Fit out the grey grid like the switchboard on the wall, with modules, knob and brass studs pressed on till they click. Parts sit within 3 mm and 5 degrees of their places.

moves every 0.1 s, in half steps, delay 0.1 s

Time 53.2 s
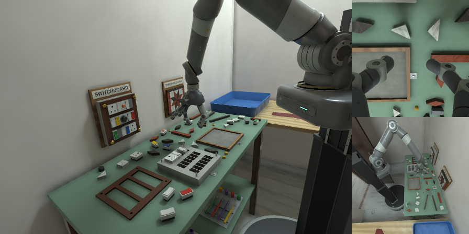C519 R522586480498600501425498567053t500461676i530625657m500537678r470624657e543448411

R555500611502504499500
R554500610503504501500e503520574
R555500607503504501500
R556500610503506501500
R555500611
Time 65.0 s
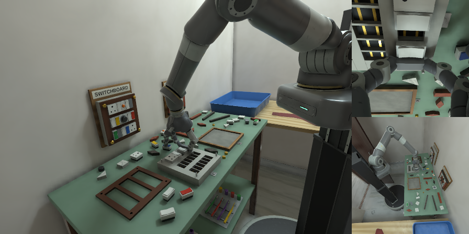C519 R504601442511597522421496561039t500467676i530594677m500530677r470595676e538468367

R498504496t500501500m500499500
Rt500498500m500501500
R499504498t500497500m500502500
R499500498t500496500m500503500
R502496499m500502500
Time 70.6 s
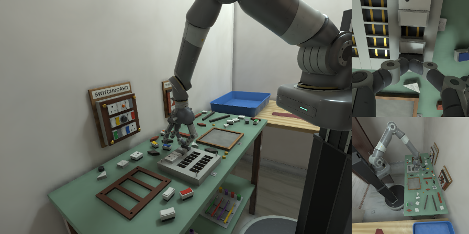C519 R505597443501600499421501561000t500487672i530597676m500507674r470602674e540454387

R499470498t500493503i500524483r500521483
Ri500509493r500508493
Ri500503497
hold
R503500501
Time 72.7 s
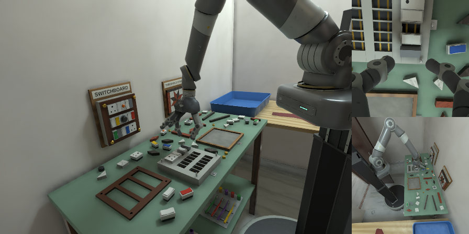C519 R508588447482596481421498562052t500461676i530625657m500536678r470625657e546444408

R514512520475500526500e505512596
R508522512482502518500
R503524501489502510500
R498518496
R496510497
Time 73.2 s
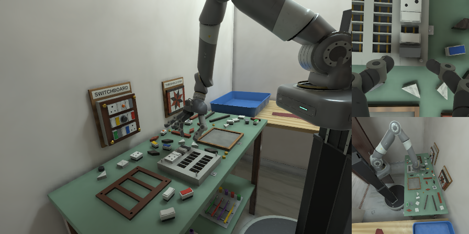C519 R511593450466587465422495563052t500461676i530625657m500536678r470625657e546448424

hold
hold
R499504498
R498510496
R494518492
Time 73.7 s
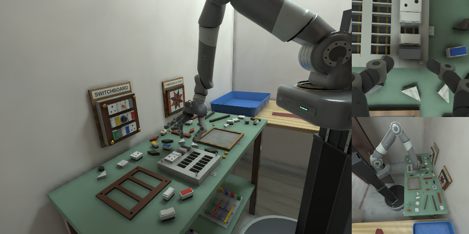C519 R510594449466587465422495563052t500461676i530625657m500536678r470625657e545449424

R489524487
R488526486
R489526487
R492520493
R496512495
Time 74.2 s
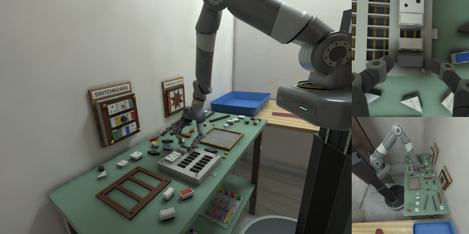C519 R507600446466587465422495563052t500461676i530625657m500536678r470625657e541454424

hold
hold
hold
R500502500t500509500m500492500
Rt500502500m500497500
R500502500t500506498i500497502m500491498r500496503
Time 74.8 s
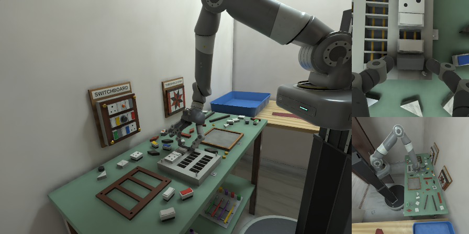C519 R507602446466587465422495563046t500464676i530625657m500533678r470625657e541455424

R498502501t500505500i500500499m500495500r500500499
R500504500i500501499m500501500r500501499
Rt500503500i500501499m500496500r500502499
R501498502t500507498i500496504m500488497r500497503
R502492504t500511497i500493506m500479494r500493506
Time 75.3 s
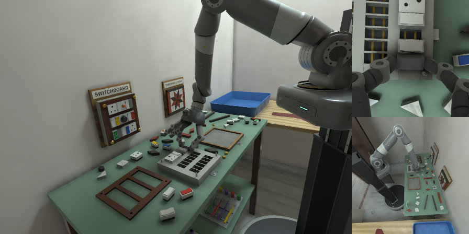C519 R507602446466587465422495563042t500467676i530624657m500532678r470625657e541455424

R504480507i500492506m500481494r500493506
R506472508t500513497i500492506m500480494r500492506
R507476505i500492506r500492506
R504484503i500492505r500492506
R501492502i500492505r500492505
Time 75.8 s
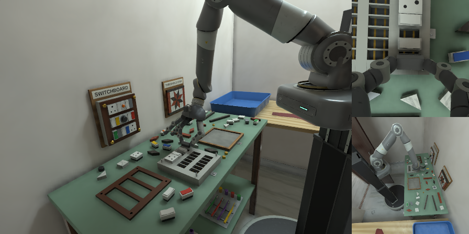C519 R508597447466587465422495563039t500467676i530613666m500530678r470613666e544450424

Ri500492505r500492505
Ri500492505r500492505
Ri500492505r500492505
Ri500492504r500493504
R503494501
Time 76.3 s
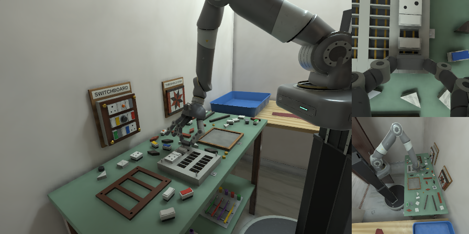C519 R508596447466587465422495563039t500467676i530601674m500530678r470602673e544450424

R504486505
R508472507i500497501
R509464509501500497500
R504462505507500492500
R498466496517500485500
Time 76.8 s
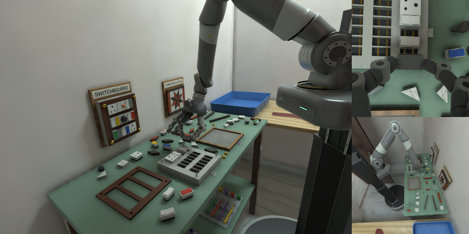C519 R510589449467588466422495563039t500467676i530595676m500530678r470599675e548444420

R489480483526500476500e510472421
R481492476532500471500e508480416
R477502476536500469500e499496411
R477510476537500471500e487514406
R481520480529500477500e480526427
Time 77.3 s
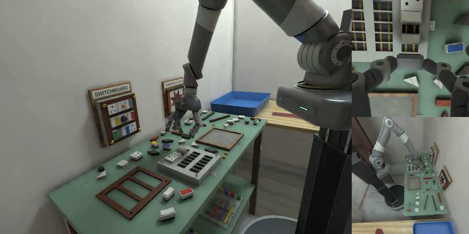C519 R507586445490599491422497562039t500467676i530595676m500530678r470599675e548441398

R488532488518500487500e477532458
R494532496510498493500e479528479
R499524498504498498500e486516494
R501512497e494508501
R500504500e498502501
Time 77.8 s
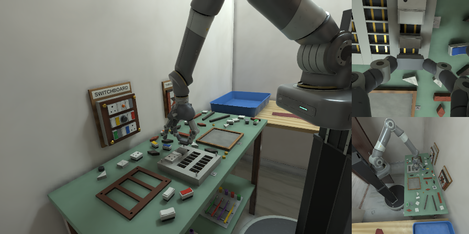C519 R505593443499600503421497562039t500467676i530595676m500530678r470599675e544447392

Re501500502
hold
hold
R500500500
R500504500
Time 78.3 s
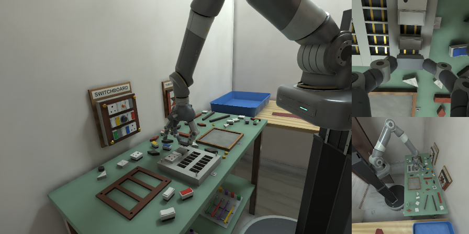C519 R505594443499600503421497562039t500467676i530595676m500530678r470599675e544447393

R501510502
R501514502
R500520500
R501524497
R500524500
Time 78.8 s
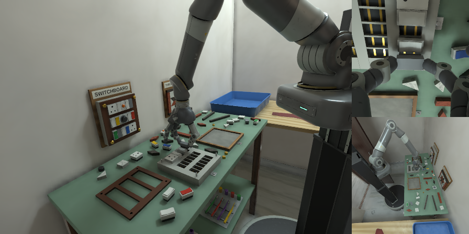C519 R505598443499600503421497562039t500467676i530595676m500530678r470599675e542450394

R500520500
R500516500
R500510500
hold
R502508499
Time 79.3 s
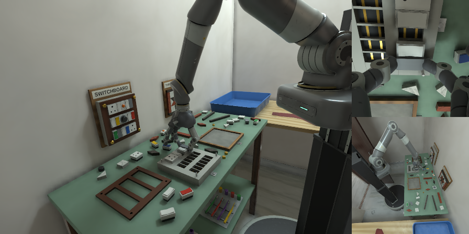C519 R505601443499600503421497562039t500467676i530595676m500530677r470599675e540452395

hold
hold
R500504500t500509498m500486497r500499500
Rt500503499m500496499
R502502499t500499500m500501500r500501500
Rt500498500m500502500r500501500
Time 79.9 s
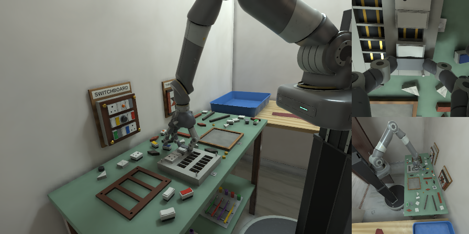C519 R505601443499600503421497561041t500467676i530595676m500531678r470598675e540452395

R502500499t500496500m500503500
R502498499
R502494499
R500490500
R500482500
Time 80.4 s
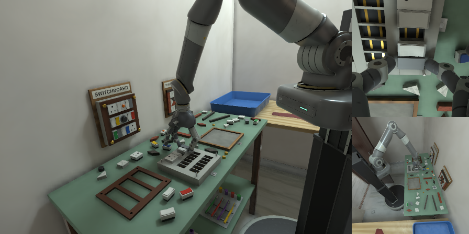C519 R505600443499600503421497562048t500463676i530595676m500534678r470599675e541451395

R501476502499500498500i500512494r500511494
R499480503496500497500i500517491m500501500r500518488
R497488504495498498500i500517490r500518488
R497496504i500516489r500509493
Ri500514490r500508494
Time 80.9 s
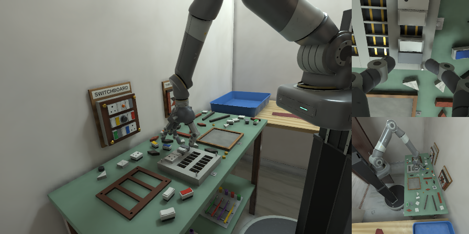C519 R505596443500600501421499561049t500463676i530613666m500535678r470616665e542449395

Rr500506495
Ri500506495r500507494
Rt500504500i500503498m500496500r500506495
Rt500512500m500489500
R500502500m500489500
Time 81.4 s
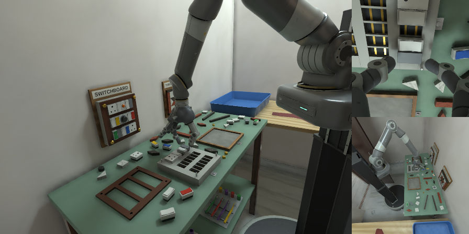C519 R505596443500600501421500561042t500466676i530623658m500532678r470624657e542449395

R500504500t500512500m500489500
Rt500505499i500500501m500493498r500500499
R500502500t500518494i500495504m500473490r500498502
R500502500t500502500i500500501m500498500r500501499
R500502500t500515495i500498502m500480492r500501499
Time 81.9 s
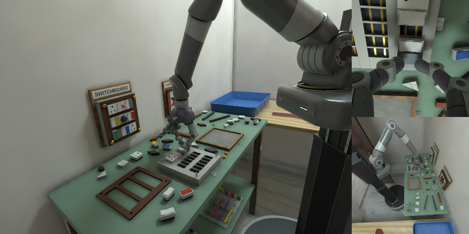C519 R505597443500600501421500561002t500483673i530620661m500509673r470621660e542449396

R500502500t500496503i500505495m500510505r500504497
R500504500i500504496m500508504r500504496
Rr500503497
R500504500i500505496
R500506500
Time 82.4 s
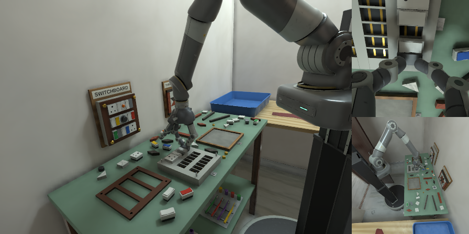C519 R505598443500600501421500561013t500481676i530621660m500517677r470624657e542450396

R500514500t500498501m500503501
R500522500t500497500i500501499
R500526500499500498500m500505502
R501532497t500498500
R501528497t500498501m500506503
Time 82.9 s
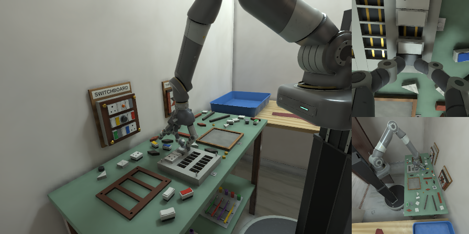C519 R505599443500600500421500561014t500480674i530625657m500517677r470624657e540451397

R502530499t500501501i500498501m500498500r500499501
Rt500508498i500495504m500487495r500494505
Rt500515495i500493506m500476490r500493506
Rt500519493i500492506m500471486r500492506
Rt500514496i500492506m500482492r500492506
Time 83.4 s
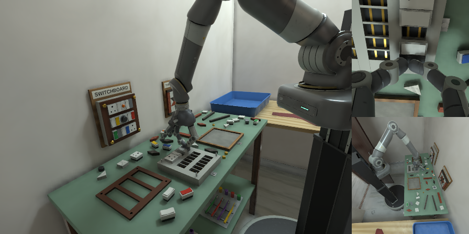C519 R506600443502600499421502561000t500485671i530618662m500504672r470618662e540452397

R491522504t500488505i500506495m500520506r500507494
R491516504t500476506m500528507r500509493
R493506504t500467505m500532505
R500486500t500465504m500526503
R507466496501498502500t500474502m500522502
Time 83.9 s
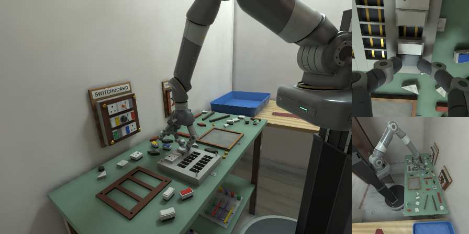C519 R505599443501600500421501561046t500461676i530624658m500530677r470625657e541451396

R503448512503484505500t500497500m500511501
R501446529504468507500t500507499m500501500
R493462550504452509500t500510499m500497500e526466543
R487480564507440510500e517480561
R483492571510436511500e516488573
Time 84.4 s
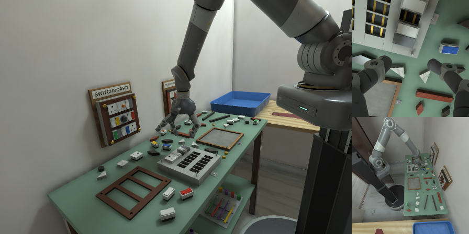C519 R504588453493600503405493529055t500460676i530624657m500538678r470625657e549441405

R482498571510434511500t500502500e516492579
R480500572512436512500
R480500572514436511500
R480500572516436510500
R480500572518436509500
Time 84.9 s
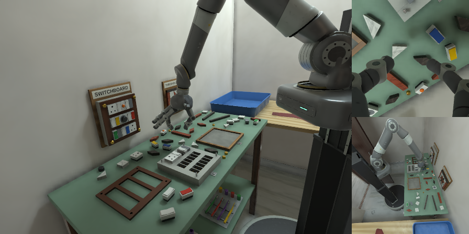C519 R498587473481598507407484466053t500461676i530624657m500537678r470625657e554440427

R480500572520438510500
R480502572520438510500
R475504577521440507500
R469508578521444507500
R462514572519452506500
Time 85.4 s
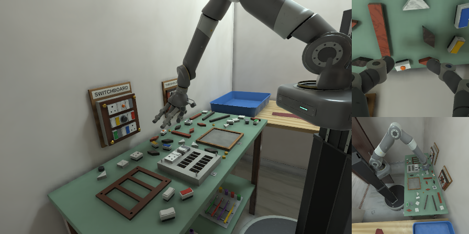C519 R491588494469594511444491418053t500461676i530624657m500537678r470625657e561446449

R458518565516466505500
R458524550511482504500
R462526532503494501500
R474522515
R489516505
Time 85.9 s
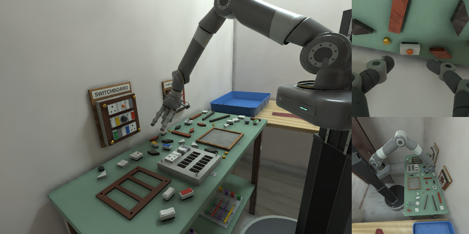C519 R480594506465593512459496409053t500461676i530624657m500537678r470625657e558457458

R498508501
hold
hold
R497506499
R494514501
R487526504501498502500
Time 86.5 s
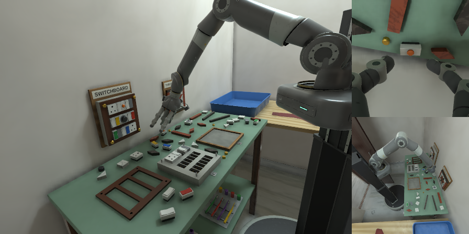C519 R480596506465593512459496409053t500461676i530624657m500537678r470625657e557459459

R482536509e481534507
R484542508e476540505
R482540504e482538509
R488528503
R495516503
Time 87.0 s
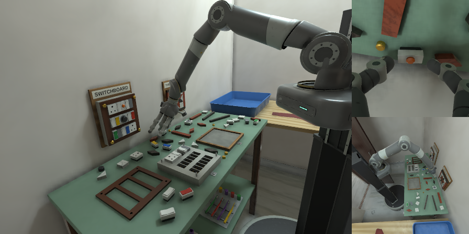C519 R475606508464593512460496409053t500461676i530624657m500537678r470625657e552468461

R498508501
hold
hold
hold
Rt500508500m500492500
Rt500501500m500498500
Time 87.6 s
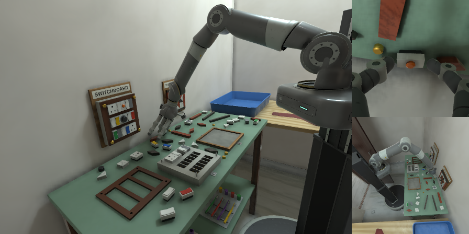C519 R475608508464593512460496409052t500462676i530624657m500537678r470625657e552469461

Rt500505499i500497503m500492498r500498502
Rt500504500i500501499m500495500r500500499
Rm500496500
Rt500501500i500501499m500498500r500500499
Rt500506498i500499501m500490497r500499500
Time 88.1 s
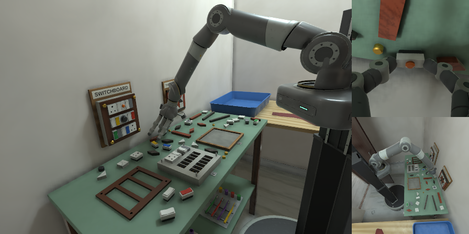C519 R475608508464593512460496409042t500466676i530622659m500531678r470621660e552469461

Rt500510497i500495504m500483495r500497502
Rt500511497i500492507m500482495r500495504
R500500500t500512497i500491507m500482495r500495504
R500502500i500492506m500482495r500496503
Rt500513497i500492505
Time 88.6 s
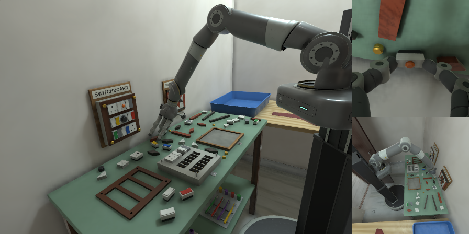C519 R475608508464593512460496409040t500467675i530614666m500530677r470611668e552470461

R502498499i500493505r500498501
R504492498i500494504r500498501
R505478497t500512497i500494503
R510460497i500499500r500496502
R521446488i500499500r500495503
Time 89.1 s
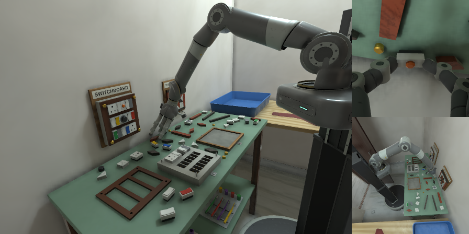C519 R476605508464592512460496409039t500468675i530603673m500530677r470608670e554465460

R535438476499500498500i500496502r500495503
R543438456496510497500i500494503r500495503
R545446433493526495500
R538458419491540491500i500496502
R526474416490550489500i500496502e468458389
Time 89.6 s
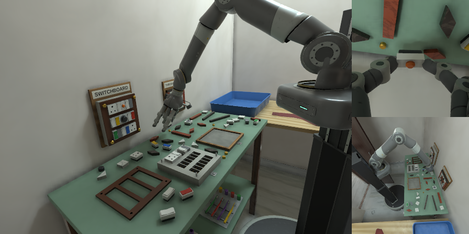C519 R486589496468594513448494415039t500468675i530599674m500530677r470601674e557446446

R518488418490556489500e463476393
R513496422493558490500e462488396
R510498426496560491500e464496400
R509500424497560490500e469504401
R509502422500560491500e474508406
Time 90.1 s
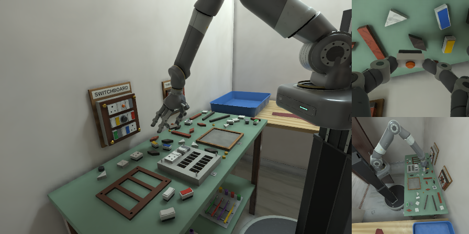C519 R491586475484597520411495454039t500468675i530596676m500530677r470601674e549442419

R509502422503560492500e477510407
R509500422504562494500
R508500420506562495500
R510502420509560496500
R508502420512560497500
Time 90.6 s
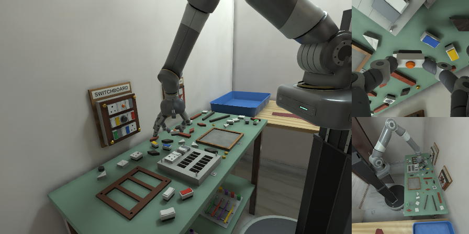C519 R494586453503596526401500511039t500468675i530596676m500530677r470601674e544447391

R509504424512558497500
R509510433513550498500
R507516445511542499500
R506524462508530498500
R502530477506518499500
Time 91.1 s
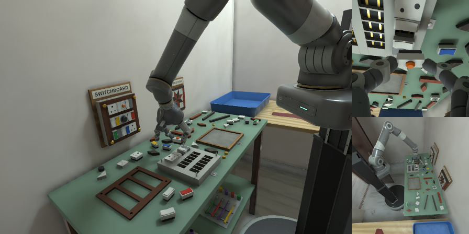C519 R497589435518593532417497556039t500468675i530596676m500530677r470601674e542458370

R502528490
R499518498
R501508502
hold
hold
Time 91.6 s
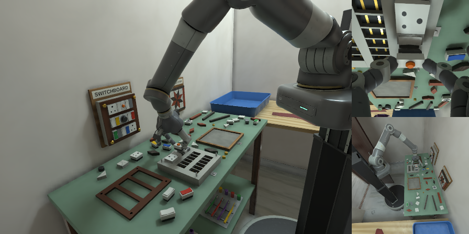C519 R497594434520592533421496561039t500468675i530596676m500530677r470601674e541462368

R500502500
R500504500499500503500
R502510499
R502516499
R500522500501500502500
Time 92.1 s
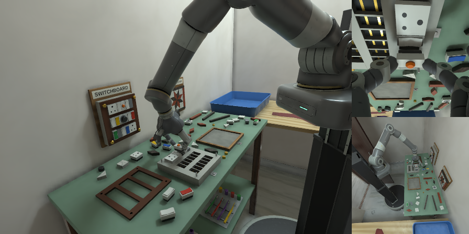C519 R498596433519593532420495560039t500468675i530596676m500530677r470601674e540462369

R500524500
R500522500
R500516500
R500512500
R500512500
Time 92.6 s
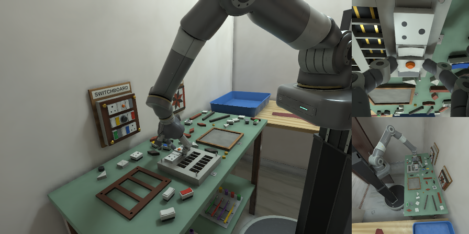C519 R497601433518593533421494560039t500468675i530596676m500530677r470601674e539465369

hold
hold
Rt500509498i500499500m500486496
R500506500t500503499m500495499
R502504499t500499500i500501500m500501500
Rt500498500i500501500m500502500
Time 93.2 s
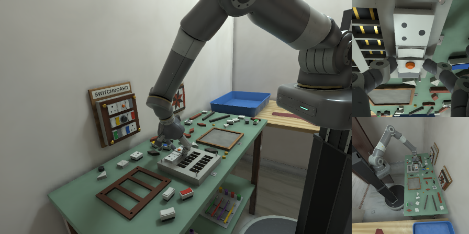C519 R497601433518593533421494560041t500467675i530595676m500531677r470601674e539465369

R502502499t500497500m500503500
R502498499
R502492499t500498500
R501486502498500501500i500509495m500501500r500508495
R499478503489500505500t500499500i500516491r500514491
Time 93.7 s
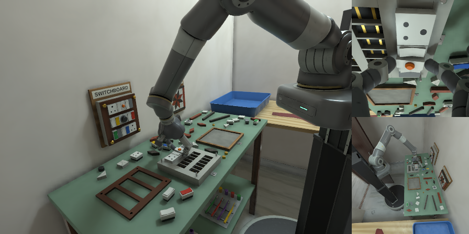C519 R498600433518593532421495560047t500464675i530597676m500534677r470602674e539464369

R500474504477500511500i500521487m500501501r500514491
R504482509465500519500t500499501i500519487r500514490e514434587
R504490509460500522500r500511491e513442603
R502496508467500519500i500508493r500509493e511458595
R498496505479500512500e510472571
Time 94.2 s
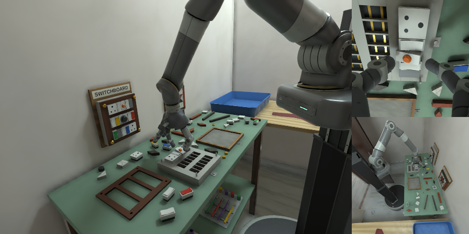C519 R498596434503600505421499561049t500463676i530622660m500535678r470622660e542449391

R500498500489500505500i500503497r500503497
Ri500504496
Rr500503497
hold
Rt500505500i500503497m500495500r500504497
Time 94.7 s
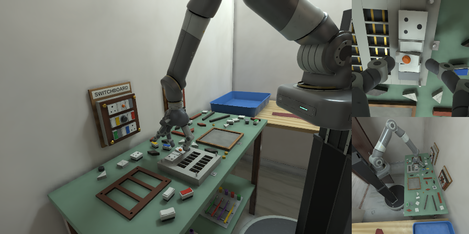C519 R498596434501600500421500561049t500463676i530621660m500535678r470622660e543448396

Rt500513500m500487500
R500502500
R500504500t500512500i500504496m500488500
Rt500512496i500503497m500483494r500498502
R501502502t500504500i500505496m500497500r500500499
